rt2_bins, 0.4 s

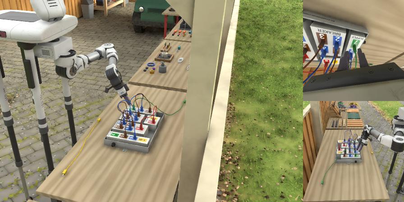R 616 64 118, 38 23 -90, -50 86 1, 26. Base. Camera 1195 -1470 1026, -24 84 -48, 96 28 2

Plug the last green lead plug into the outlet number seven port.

0 128 137 129 124 137 162 195 128 128 128
